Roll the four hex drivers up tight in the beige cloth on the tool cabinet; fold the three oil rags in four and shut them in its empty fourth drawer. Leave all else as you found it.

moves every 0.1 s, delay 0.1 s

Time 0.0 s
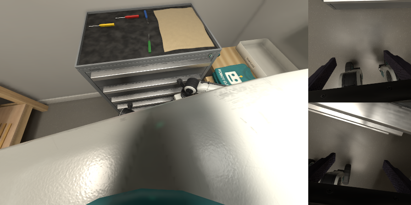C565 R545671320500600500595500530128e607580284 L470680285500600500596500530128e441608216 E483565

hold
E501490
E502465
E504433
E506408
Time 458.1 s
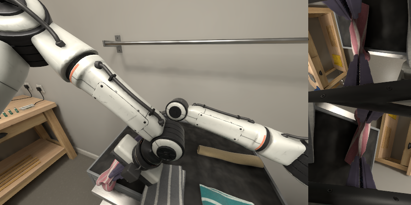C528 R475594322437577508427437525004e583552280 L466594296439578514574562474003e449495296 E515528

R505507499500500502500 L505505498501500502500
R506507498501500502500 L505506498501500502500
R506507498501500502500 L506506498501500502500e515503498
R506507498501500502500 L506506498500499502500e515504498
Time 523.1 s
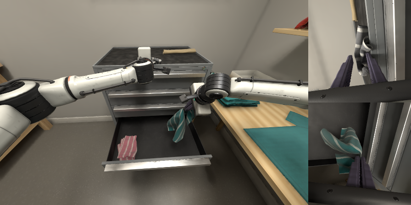C540 R544597351497585553494447584003e614534283 L489544396496514599501599486036e424540295 E497540

hold
L500500500500500500494
hold
hold
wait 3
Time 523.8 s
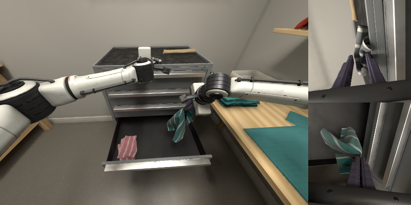C540 R544597351497585553494447584003e614534283 L489544396496514599501599486030e424540295 E497540

L500500500500500500494
L500502500
L500503500500500500493
L500503499
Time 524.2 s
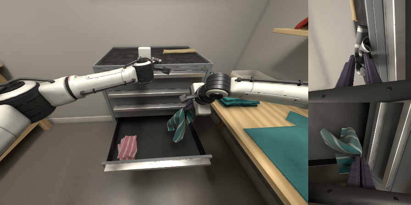C540 R544597351497585553494447584003e614534283 L489545396496514599501599486024e424540295 E497540

L500503499500500500493
L500503500
L500504500500500500497
L501504499
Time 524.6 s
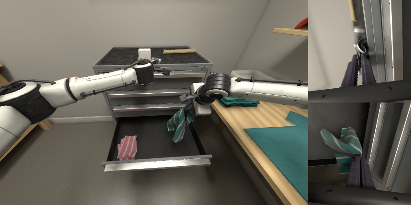C540 R544597351497585553494447584003e614534283 L489546395496514599501599486004e424541295 E497540

L500503499500500500497
L500503500
L500503500
L500502500
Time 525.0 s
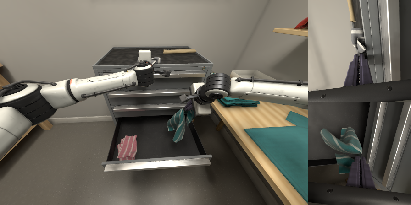C540 R544597351497585553494447584003e614534283 L489548395496514599500599486003e424542295 E497540

hold
L500500500500500500504
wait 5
L500498500499500500500
L500495499497500500500
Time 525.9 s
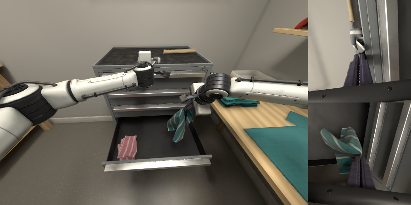C540 R544597351497585553494447584003e614534283 L489548395496514599500599486003e424541295 E497540

L500491498495500499500
L500487498494500499500e501484500
L500485498493500499500
L500486497493500500500
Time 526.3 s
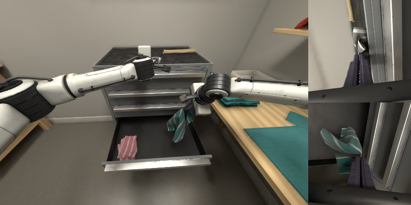C540 R544598351497585553494447584003e614534283 L489544394497521598502598479003e425536295 E497540

L499487497493500500500
L499485498493500499500
L500485498493500499500
L500486497494500500500
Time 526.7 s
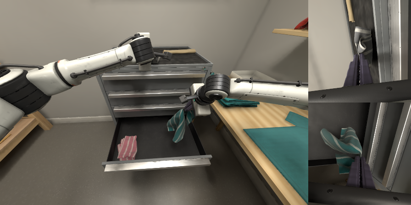C540 R544598351497585553494447584003e614534283 L489538393497532595503595468003e426530295 E497540

L500490498496500500500
L500494499497500499500
L500497500
hold
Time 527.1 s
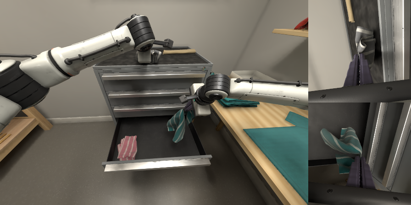C540 R544598351497585553494447584003e614534283 L489534393497537593503593463003e427528295 E497540

hold
hold
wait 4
L500498500498500500500
L500494499497500500500
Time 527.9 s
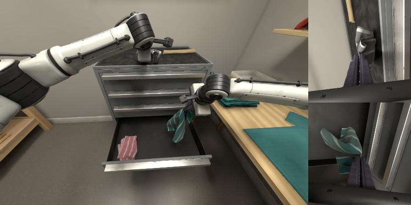C540 R544598351497585553494447584003e614534283 L489533393497539592503592462003e428527295 E497540

L500488496495500500500
L500484493492500500500
L500484490490499500500
L500486488491499500500
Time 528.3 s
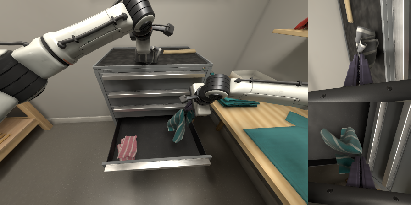C540 R544598351497585553494447584003e614534283 L489527390497548587504587452003e431522294 E497540

L500489487491500500500
L499492487491500499500
L499496486491500499500
L500500484491500500500
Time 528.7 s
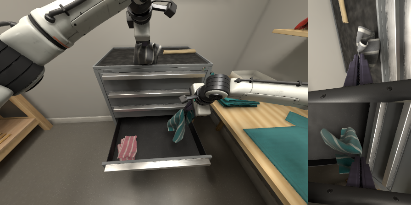C540 R544598351497585553494447584003e614534283 L489524384497560580504580440003e434517293 E497540

L500502480491500500500
L500503477491500499500
L499505475491500499500
L499506475491500500500
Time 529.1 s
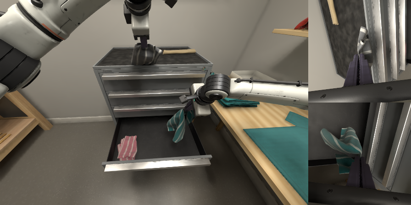C540 R544598351497585553494447584003e614534283 L489525374498570572505572430003e433515293 E497540

L499507477491500500500e498497498
L499509479492500499500e497498499
L498517482494500500500e491505500
L498527485495500500500
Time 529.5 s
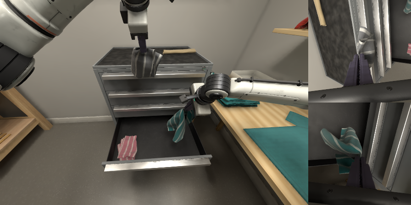C540 R544597351497585553494447584003e614534283 L488530365499577564505564423003e431515292 E497540

L498537487496499500500
L498542489496499500500
L498542493497500500500
L498540497
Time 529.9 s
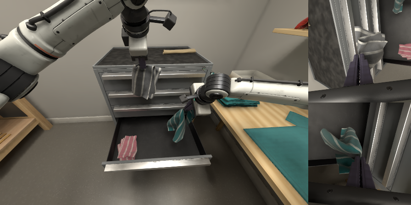C540 R544597351497585553494447584003e614534283 L488545360498580560506560420003e427522294 E497540

L499538499
L499537500499500500500
L500537501
L499537502
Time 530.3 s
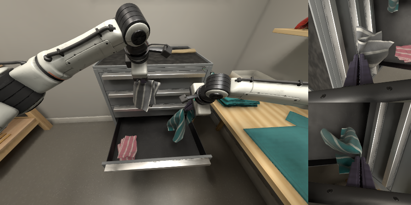C540 R544597351497585553494447584003e614534283 L487564360498581559506559419003e422534295 E497540

L499537502
L499537501e492516498
L499537502
L498537502501500500500
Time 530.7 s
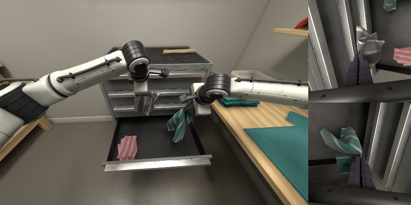C540 R544597351497585553494447584003e614534283 L487580361498581559506559419003e420542294 E497540

L499537503
L500536503
L499536503
L498537504
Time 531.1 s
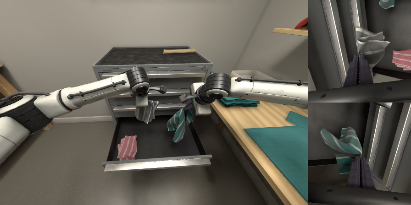C540 R544597351497585553494447584003e614534283 L486594362498580560506560420003e419549293 E497540

L499538506501500500500
L499539508502501500500
L499539510502501500500
L499538511502500500500
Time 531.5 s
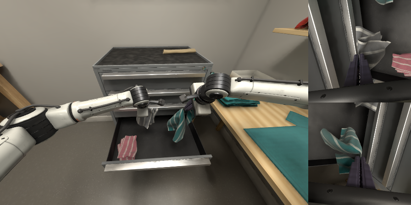C540 R544597351497585553494447584003e614534283 L485613366498579561505561421003e419559291 E497540

L499536511502500500500
L499533511502500500500e506512497
L499528510502500499500
L500524509
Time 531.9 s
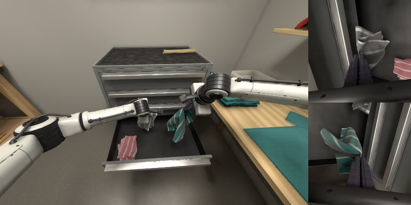C540 R544597351497584553494447584003e614534283 L485628371498577564506564423003e422566290 E497540

L499521508501500500500
L499519507
L499516506501500500500
L500513505501500500500
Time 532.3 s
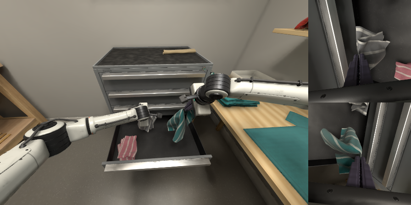C540 R544597351497585553494447584003e614534283 L485637374498576564506564424003e425570289 E497540

L500509504501500500500
L500504502
L500502501
hold
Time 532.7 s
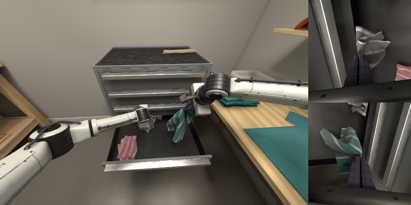C540 R544597351497585553494447584003e614534283 L485640375498576565506565424003e426571289 E497540

L500500500
hold
hold
hold
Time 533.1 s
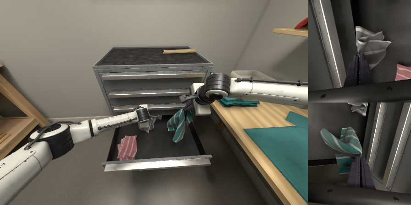C540 R544597351497585553494447584003e614534283 L485640375498576565506565424003e426571289 E497540

hold
hold
hold
hold
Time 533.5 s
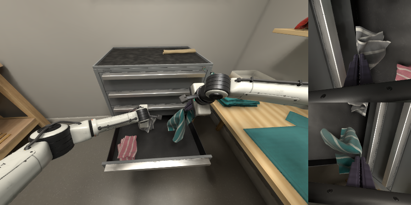C540 R544597351497585553494447584003e614534283 L485640375498576565506565424003e426571289 E497540

hold
hold
hold
hold
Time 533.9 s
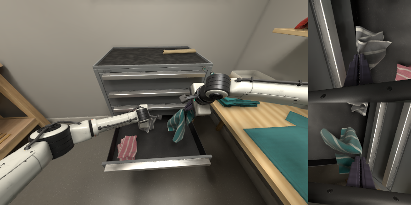C540 R544597351497585553494447584003e614534283 L485640375498576565506565424003e426571289 E497540

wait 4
L500501500
L501503499
L502506498
L502508497
L502508495499500500500
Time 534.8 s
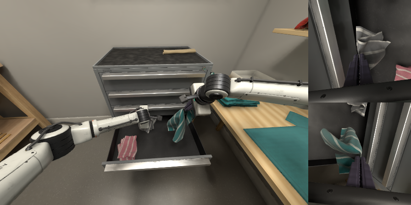C540 R544597351497585553494447584003e614534283 L485642374498576565506565424003e427572288 E497540

L502507494
L502506492498500500500
L502506490498500500500
L502506488497500500500
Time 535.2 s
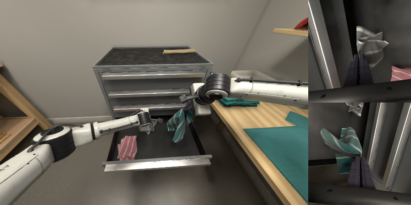C540 R544597351497585553494447584003e614534283 L486645371498577563506563423003e427574288 E497540

L502506486497500500500
L503506485497500500500
L503506485
L502506486497500500500
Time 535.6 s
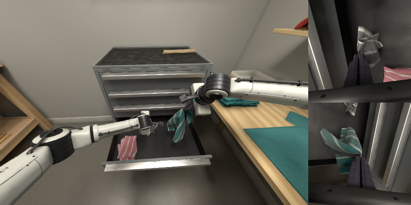C540 R544597351497585553494447584003e614534283 L488647365499580561506561421003e426575286 E497540

L502506487496500500500e498499500
L502507487497500500500e498499500
L501507487497500500500
L501508487497500500500
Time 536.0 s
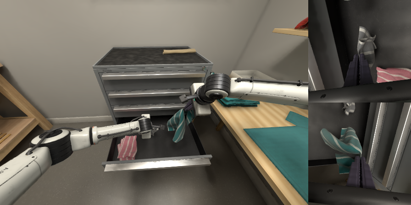C540 R544597351497585553494447584003e614534283 L488650359499582557506557418003e425576286 E497540

L502508487496500499500
L501508487
L501507487497500500500
L501508487497500500500
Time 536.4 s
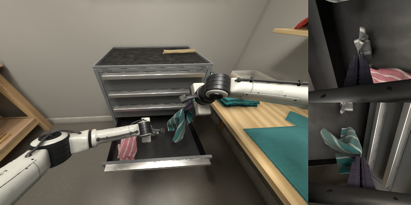C540 R544597351497585553494447584003e614534283 L489654353499585553506553415003e424577285 E497540

L501508488497500500500
L500506491497500500500
L500504494
hold
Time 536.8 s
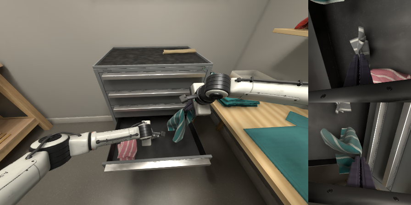C540 R544597351497585553494447584003e614534283 L489656349500587550506550413003e424579284 E497540

hold
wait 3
L500499500
hold
hold
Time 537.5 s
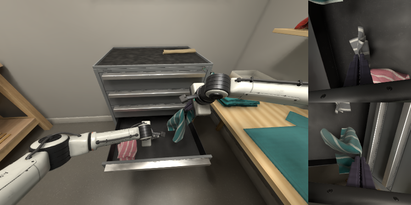C540 R544597351497585553494447584003e614534283 L489656349499587550506550414003e424579284 E497540

hold
L501501498
L501503496499500500500
L501506492497500500500
L501508489497500500500
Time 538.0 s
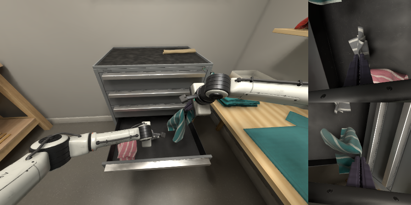C540 R544597351497585553494447584003e614534283 L489658347499588548506548413003e424579284 E497540

L502508488497500499500
L501509488496500499500
L501510488496500500500
L501510489497500500500
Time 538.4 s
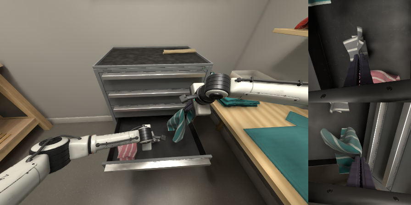C540 R544597351497585553494447584003e614534283 L490662342500590544506544410003e424581283 E497540

L501510489497500500500
L501510489496500500500
L501510490497500500500
L501510490497500500500
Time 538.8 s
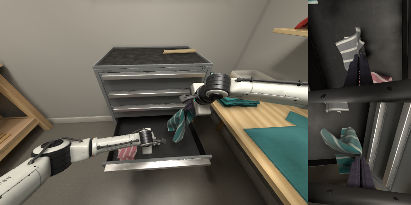C540 R544597351497585553494447584003e614534283 L490666337500592540506540408003e424583281 E497540

L501511490497500500500
L501511491497500499500
L501511491
L501512491498500500500
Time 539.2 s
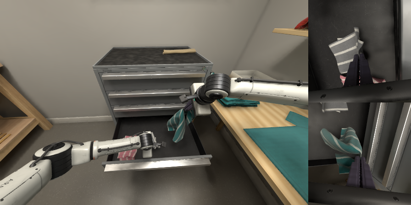C540 R544597351497585553494447584003e614534283 L491671333501593536507536407003e425585280 E497540

L501512492497500500500
L501511492497500500500
L500509494498500500500
L500506497
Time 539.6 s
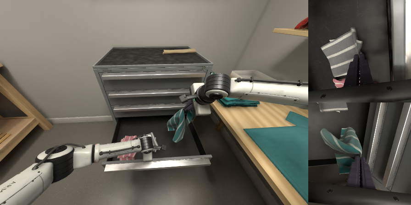C540 R544597351497585553494447584003e614534283 L491676330501594533507533406003e426587279 E497540

L500502499
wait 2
L500500500
L500500500500500500490
hold
L500500499500500500510
L500501498500500500508
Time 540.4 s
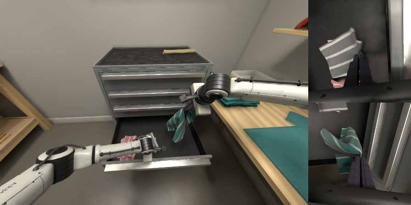C540 R544597351497585553494447584003e614534283 L491676329501594533507533406003e426587279 E497540

L500501497499500500516e500498502
L500501497e500498502
L501500497500500500509e500499500
hold
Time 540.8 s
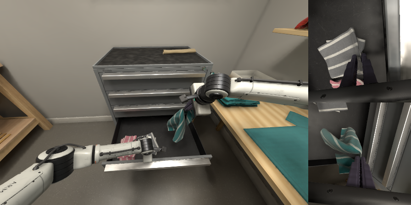C540 R544597351497584553494447584003e614534283 L491677328501595532507532406022e426587279 E497540

L500501499
hold
L500500500
L500499499
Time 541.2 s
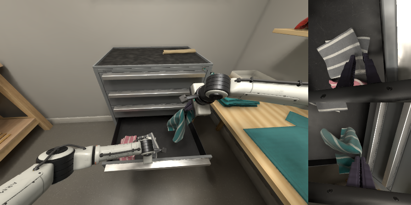C540 R544597351497585553494447584003e614534283 L491677328501595532507532406022e426587279 E497540

L500498498
L500496497
L500493496
L500490496
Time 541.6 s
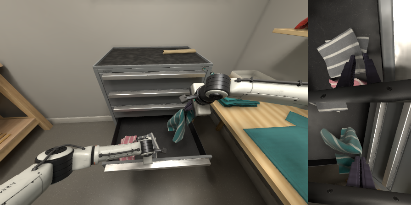C540 R544597351497585553494447584003e614534283 L491675326501595532507532406022e425587279 E497540

L500488496501500500503
L500485497
L500482498501500500504
L500479499
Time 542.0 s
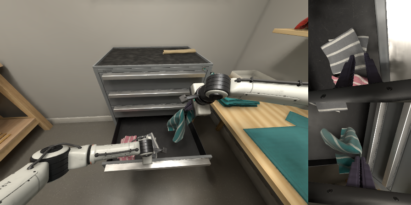C540 R544597351497585553494447584003e614534283 L491670325501594534507533406026e423586279 E497540

L500477499501500500504
L499474501502500500500
L498473503504500500505
L498470506505500499500
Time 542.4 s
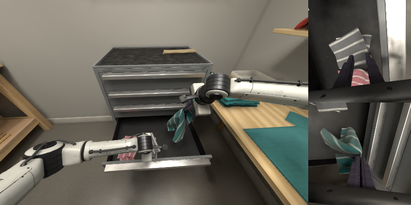C540 R544597351497585553494447584003e614534283 L491657325501593537507537407035e419581281 E497540

L497469507505500499504
L497466508504501499500e491484507
L497466509504501499500
L497474507503500500500
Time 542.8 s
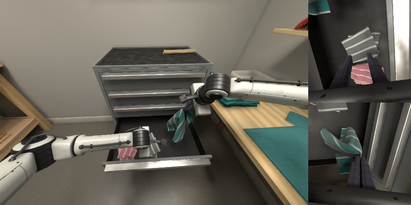C540 R544597351497585553494447584003e614534283 L490642329503590544507544410039e414575283 E497540

L499484504502500500500
L499492502
hold
L500500501
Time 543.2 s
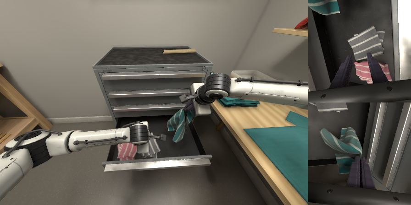C540 R544597351497585553494447584003e614534283 L489638330503589545507545411039e414574284 E497540

hold
hold
hold
L497500495500500500497
L494501488499500500493
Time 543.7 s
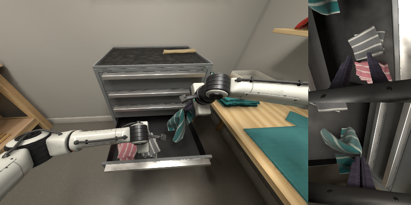C540 R544597351497585553494447584003e614534283 L489638330503589545507545411039e413574283 E497540

L489502478498500500500
L484502470498500500493
L482503468498500501500
L484504468497500501493
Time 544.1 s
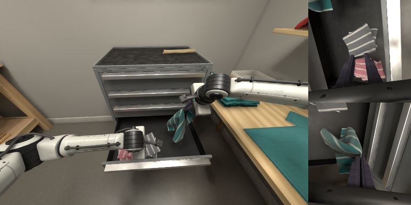C540 R544597351497585553494447584003e614534283 L484639319503590543506543410025e406575279 E497540

L485506469497499501500
L485507470497499500493
L486507471497500500500e486500490
L487508471497500501496
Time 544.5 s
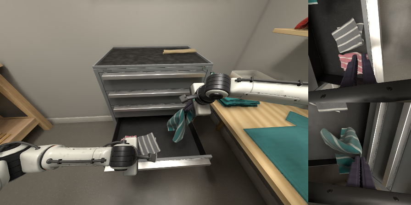C540 R544597351497585553494447584003e614534283 L477641306503592540507539408011e399576274 E497540

L488512471497500501500
L488517471497499501497
L490521475497499501500
L492523481497500501500
